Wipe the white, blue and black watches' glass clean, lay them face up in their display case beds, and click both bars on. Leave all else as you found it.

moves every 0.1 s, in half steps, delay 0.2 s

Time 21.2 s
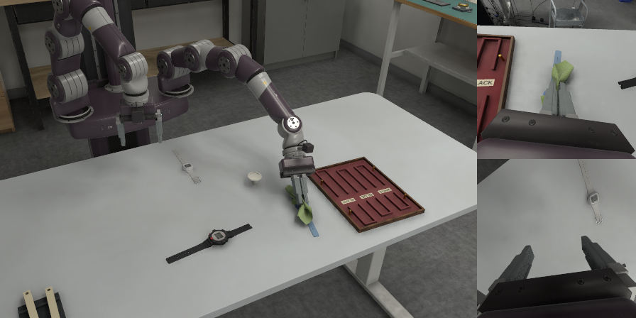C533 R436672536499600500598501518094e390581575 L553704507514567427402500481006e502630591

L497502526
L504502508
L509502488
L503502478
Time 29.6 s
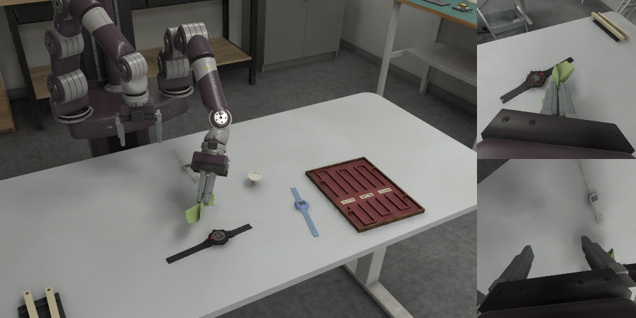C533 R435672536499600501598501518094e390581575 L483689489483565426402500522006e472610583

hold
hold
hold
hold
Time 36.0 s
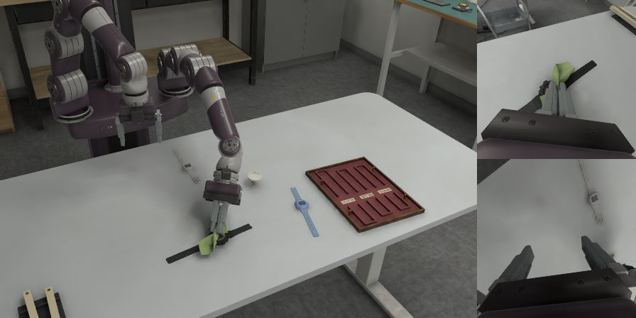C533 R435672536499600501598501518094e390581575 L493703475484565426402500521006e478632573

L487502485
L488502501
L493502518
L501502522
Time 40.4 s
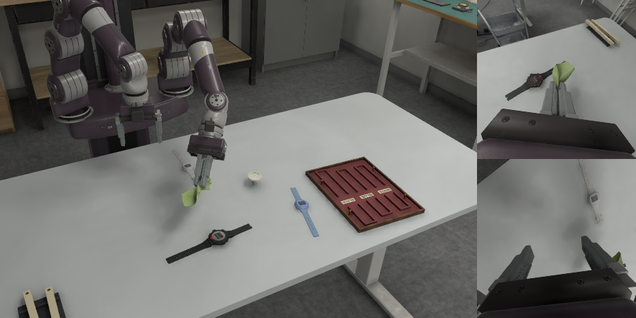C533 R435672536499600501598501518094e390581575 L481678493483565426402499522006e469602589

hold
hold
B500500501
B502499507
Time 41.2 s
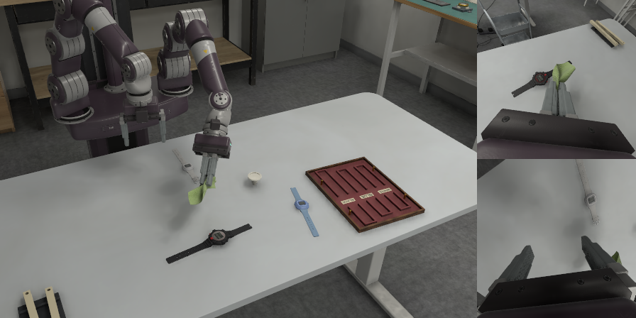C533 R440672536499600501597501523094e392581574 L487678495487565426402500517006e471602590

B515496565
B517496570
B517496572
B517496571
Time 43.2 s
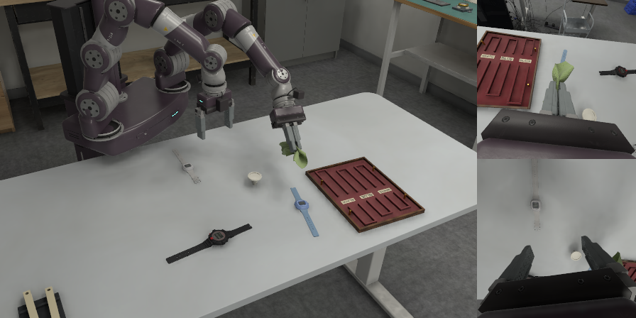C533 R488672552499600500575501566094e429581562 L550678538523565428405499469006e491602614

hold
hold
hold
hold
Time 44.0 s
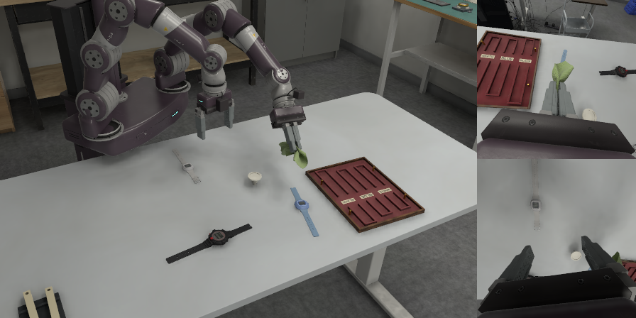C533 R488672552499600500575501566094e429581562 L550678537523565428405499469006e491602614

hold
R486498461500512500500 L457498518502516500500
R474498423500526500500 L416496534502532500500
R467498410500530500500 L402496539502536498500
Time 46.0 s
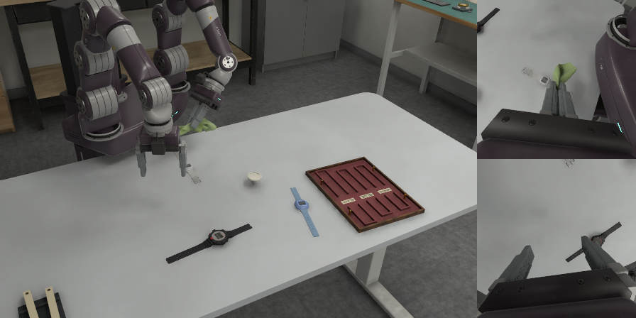C533 R457672497500600501600500502094e418581543 L466680573451572450429501571006e464583631

L496518506500502500500
hold
hold
hold
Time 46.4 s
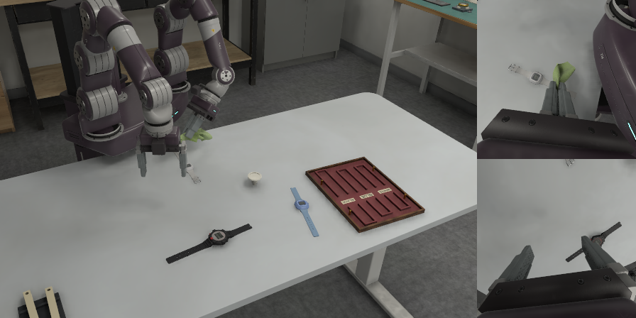C533 R457672497500600501600500502094e418581543 L463690575449572453433500574006e469588626

hold
hold
R500498504
hold
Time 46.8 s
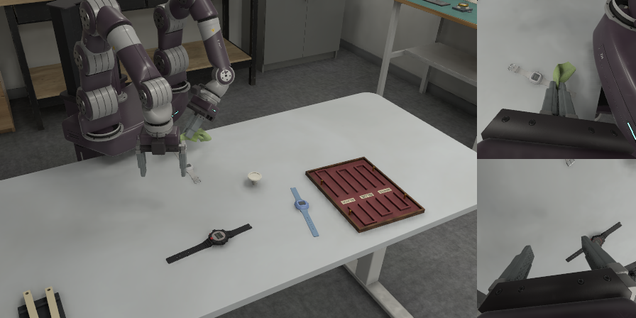C533 R457672497500600501600500502094e418581543 L463689575449572453433500574006e469588626

R500498504
hold
hold
L502516468
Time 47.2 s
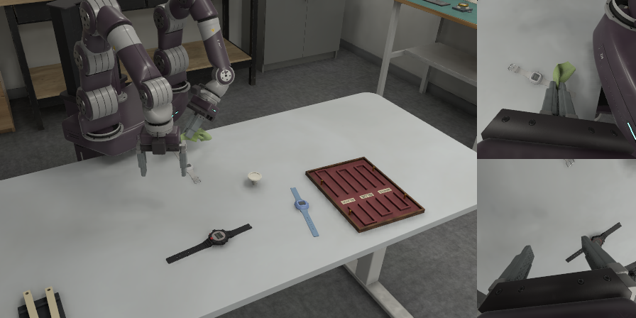C533 R457672498500600501600500502094e418581543 L463689575449572453433500574006e469588626

L505530436
L506536424
L506534426500500500500
L505534442
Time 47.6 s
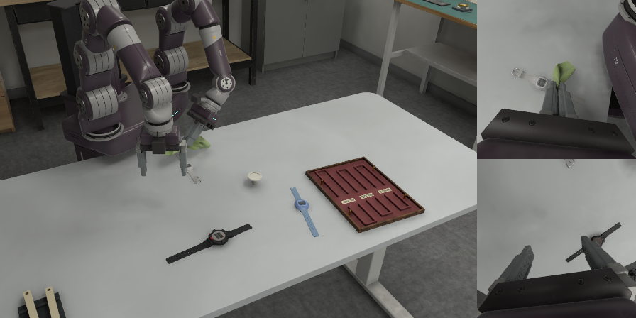C533 R457672498500600501600500502094e418581543 L464694566448572454433500574006e471592620

L504534464
L501532482
L498526496
L492514498
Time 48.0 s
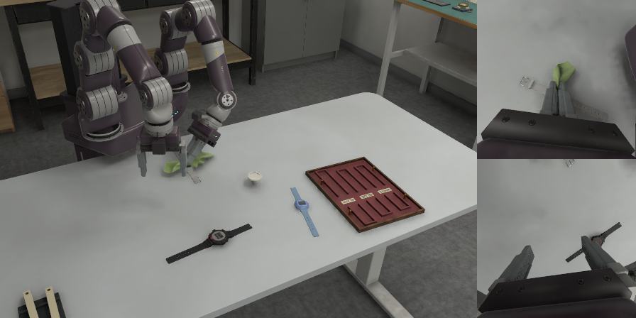C533 R457672497500600501600500502094e418581544 L465702555448572454433499574006e474600610

L486502497
L490502507
L503502518
L515502521
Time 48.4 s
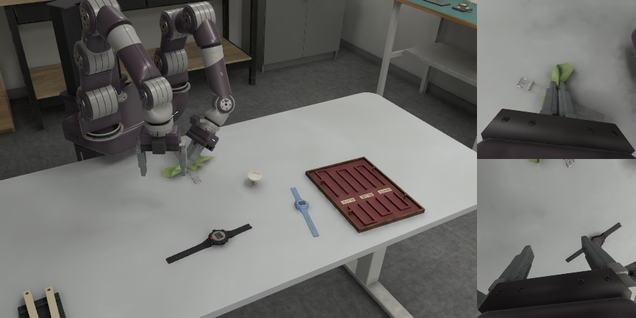C533 R457672497500600501600500502094e418581543 L463704554448572454433500574006e474602608

L519502515
L508502498
L493502486
L483502483
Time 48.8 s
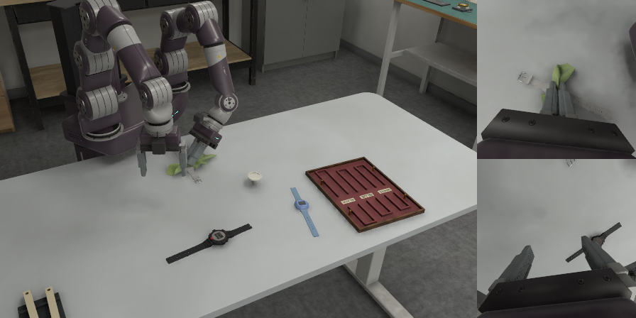C533 R457672498500600501600500502094e418581543 L466704557448572453433500574006e476602609

L480502491
L490502505
L501502518
L513502521
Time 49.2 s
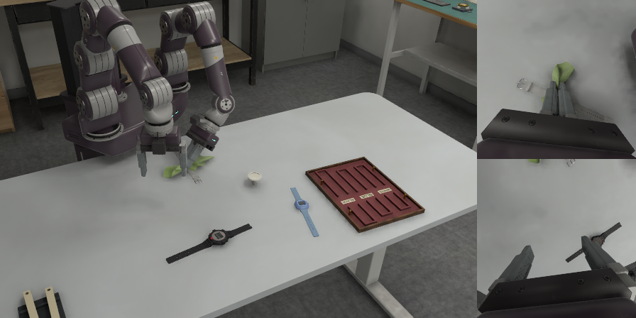C533 R457672497500600501600500502094e418581543 L463704554448572454433500574006e474602608

L519502515
L508502498
L493502486
L483502485
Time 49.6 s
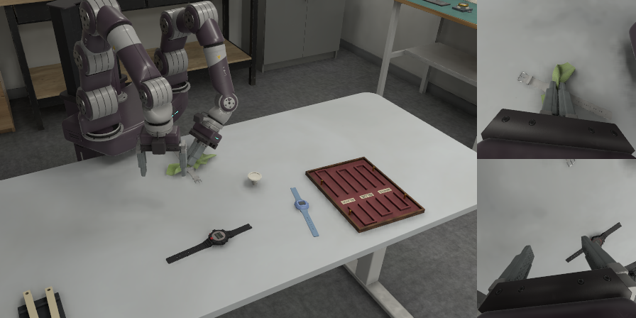C533 R457672498500600501600500502094e418581543 L466704557448572453433500574006e476602609

L478502493
L488502507
L501502520
L511502523
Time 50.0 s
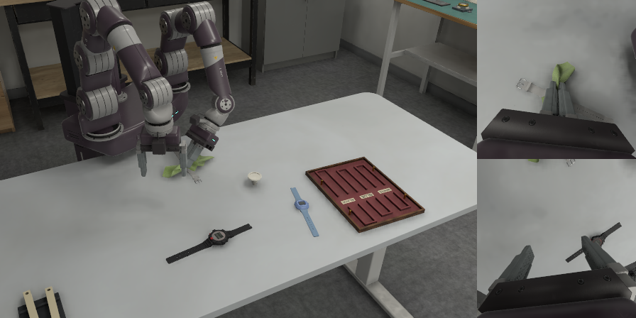C533 R457672497500600501600500502094e418581543 L463704554448572454433500574006e474602608

R500498502 L515502517
L506502502
L491502489
L481502487
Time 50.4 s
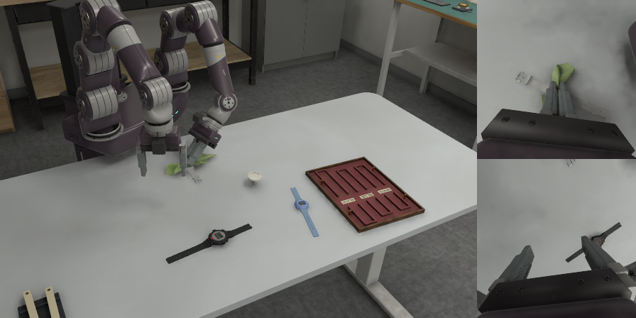C533 R457672497500600501600500502094e418581543 L465704557448572453433500574006e476602610

L476502495
L486502509
L499502520
L513502523
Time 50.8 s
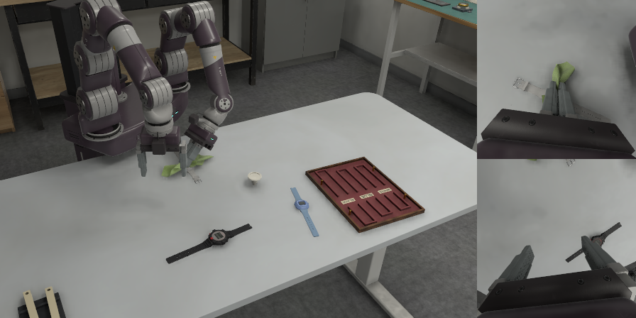C533 R457672497500600501600500502094e418581543 L462704555448572454433500574006e474602608

L517502515
L506502500
L493502488
L483502485
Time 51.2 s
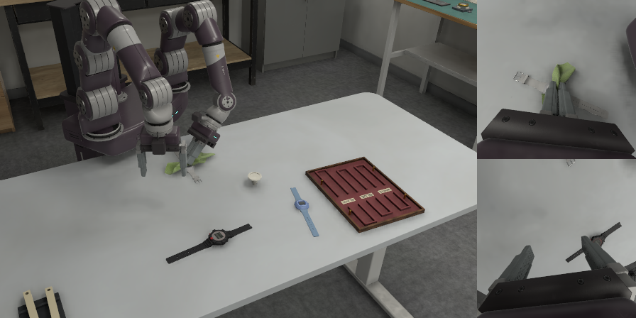C533 R457672497500600501600500502094e418581543 L465704558448572453433500574006e475602610

L478502491
L488502505
L503502518
L515502519
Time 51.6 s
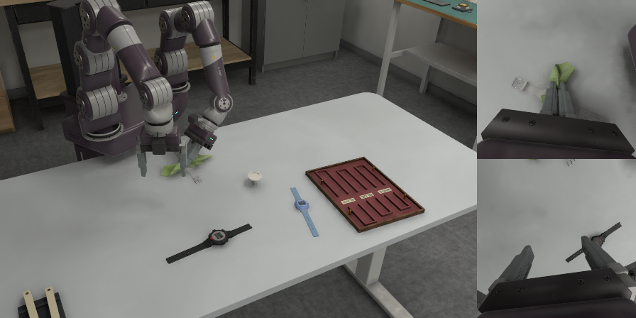C533 R457672497500600501600500502094e418581543 L462704556448572454433500574006e474602609

L519502515
L508502500
L493502486
L483502483
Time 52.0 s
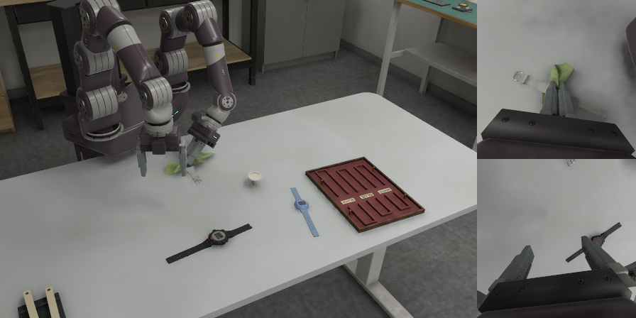C533 R457672497500600501600500502094e418581543 L465704558448572453433500574006e475602610

L478502491
L488502505
L503502518
L515502521
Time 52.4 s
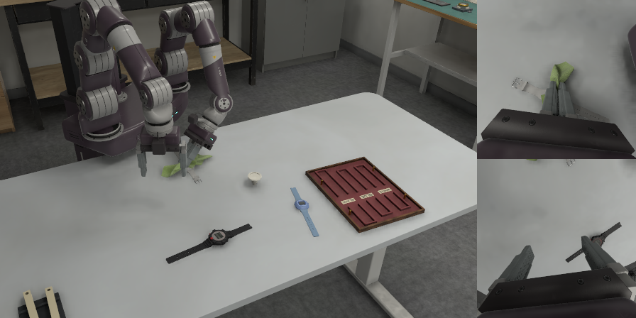C533 R457672497500600501600500502094e418581543 L462704556448572454433500574006e474602609

L519496519
L513462525
L502426536
Re500502500 L495426564e475436563
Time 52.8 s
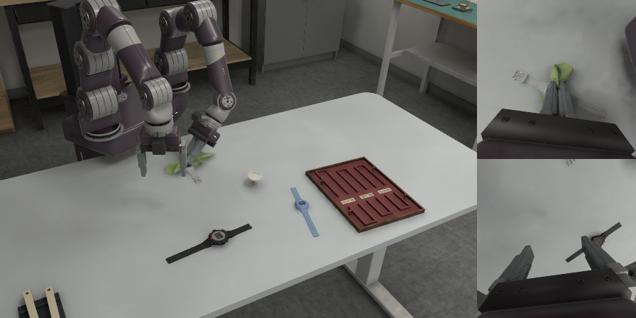C533 R458672497500600501600500502094e418581543 L465703560448572454433500574006e475601611

L492448582500500500500
L493474556
L497492520
hold
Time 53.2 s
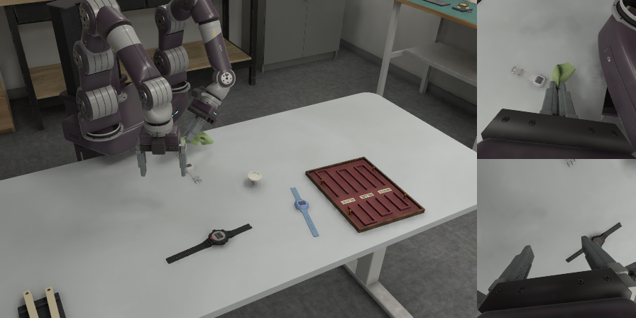C533 R457672498500600501600500502094e418582543 L464690573449572452432501573006e470589624

L498500502
hold
hold
hold
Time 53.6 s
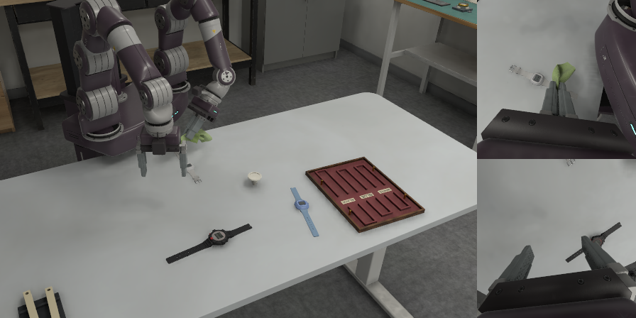C533 R457672497500600501600500502094e418582543 L464690574449572453433500574006e469588625

hold
hold
hold
hold
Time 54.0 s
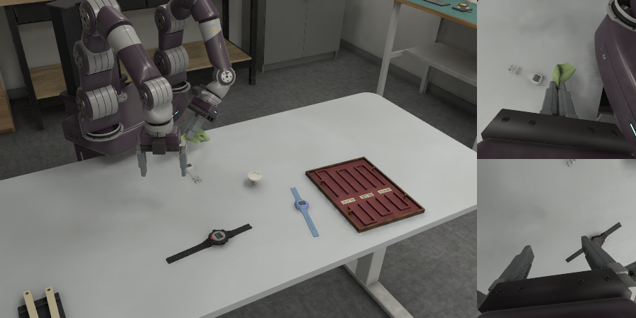C533 R457672497500600501600500502094e418582543 L464690574449572453433500574006e469588625

hold
hold
hold
hold
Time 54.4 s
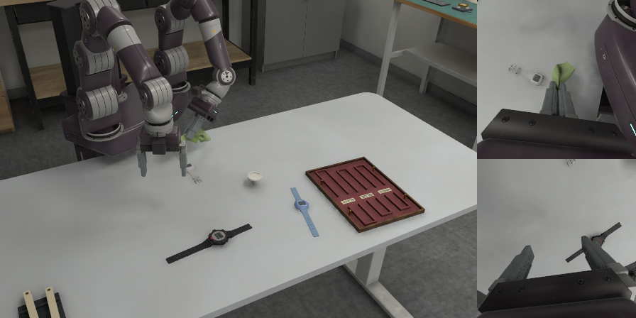C533 R457672497500600501600500502094e418582543 L464690574449572453433500574006e469588625

hold
hold
hold
hold
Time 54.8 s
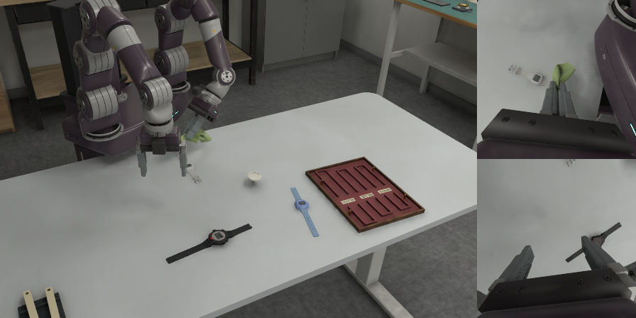C533 R457672497500600501600500502094e418582543 L464690574449572453433500574006e469588625

hold
hold
hold
hold
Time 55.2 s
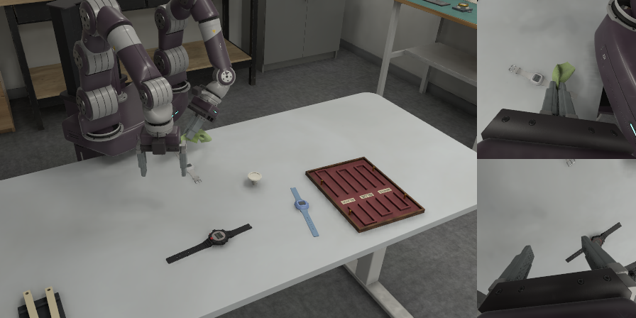C533 R457672497500600501600500502094e418582543 L464690574449572453433500574006e469588625

hold
hold
L516464503500494500500
L538434502500488500500
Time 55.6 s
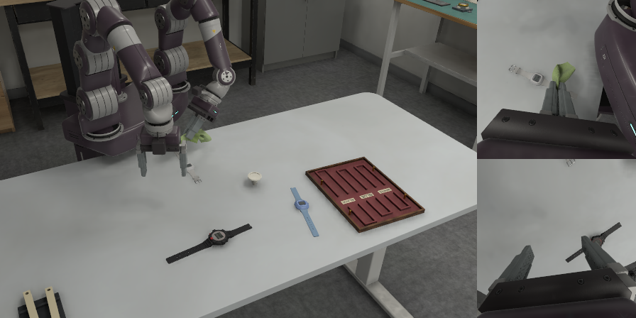C533 R457672497500600501600500502094e418582543 L464690574449572453433500574006e469588625

L568446504498480500500
L590476505498472500500
L602490505500468500500
L606494505500466500500
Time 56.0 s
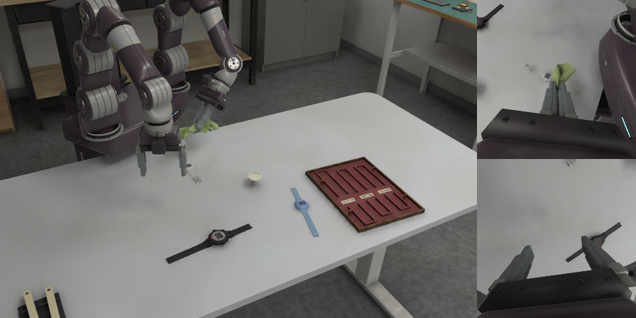C533 R457672498500600501600500502094e418582543 L475680574454572447424500566006e468584631

L604496505500466500500
L606496505500466498500
L606496505500466498500
L606494507498464498500
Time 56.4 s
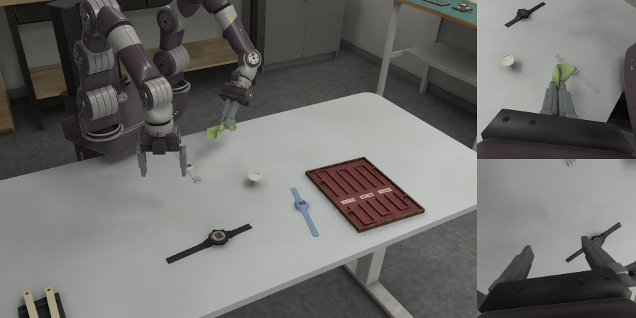C533 R457672497500600501600500502094e418582543 L498679575468571438411499545006e475586633

L608494508498464498500
L604496507500466500500
L600500505500468500500
L588508501498470498500
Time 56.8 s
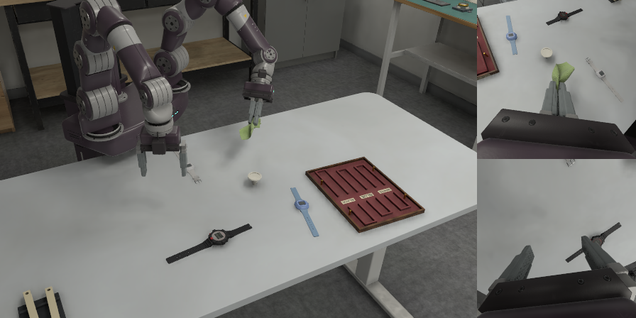C533 R457672498500600501600500502094e418582543 L521678577485571431402499521006e482589635

L551536489500482498500
L517562477500492498500
L502570470
L498570470
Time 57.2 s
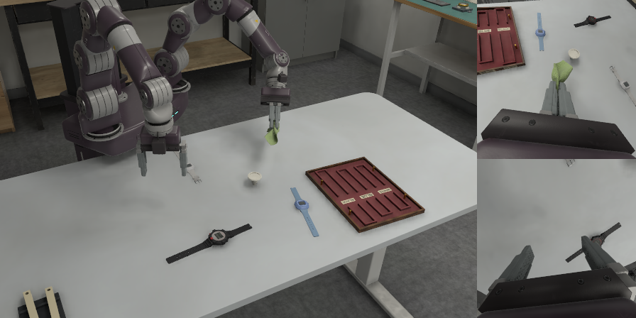C533 R457672498500600501600500502094e418581544 L536684575496571430400499505006e490594634

L497564474
L497556478
L497548482
L499540486
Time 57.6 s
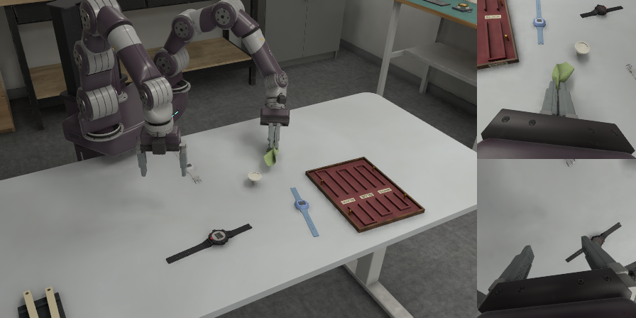C533 R457672497500600501600500502094e418581544 L536699569496571429400499505006e497604628

L500522492
L498508498
hold
hold
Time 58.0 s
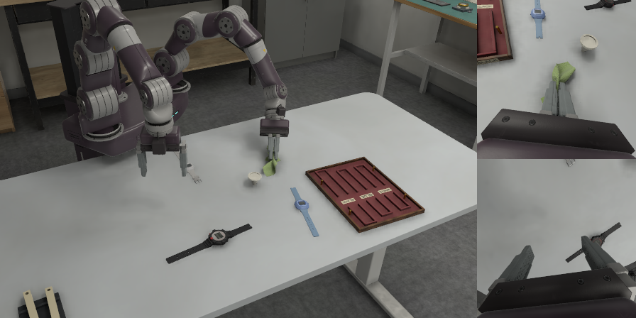C533 R458672497500600501600500502094e418581544 L536706566497571429400500504006e500610625

L498498502500500500540
L498498502500500500540
L500498502500500498537
hold
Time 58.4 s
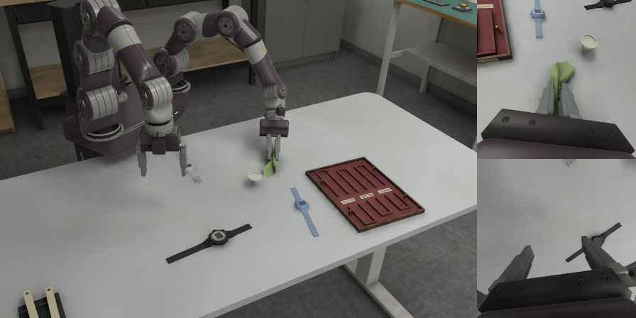C533 R457672498500600501600500502094e418581544 L535706566497571429400500504030e500610625

L498498500500500500500
hold
L500496502
L500480504
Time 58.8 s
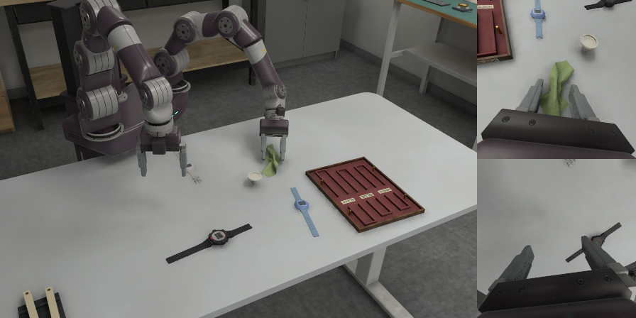C533 R457672498500600501600500502094e418581544 L535706566497571429400500504051e499610625

L500462508
L499442524
L500426540
L502420548
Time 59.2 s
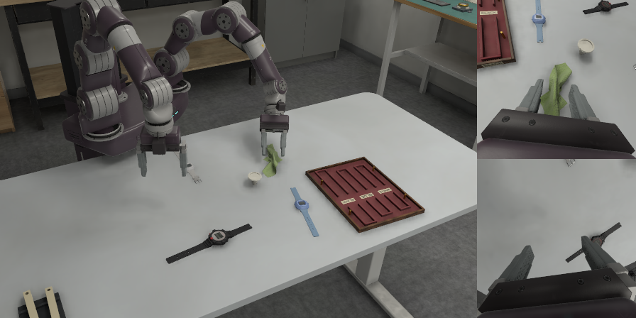C533 R457672497500600501600500502094e418581544 L535700567497571429400500504051e498607626

L502426546
L501454528
L499484510
hold
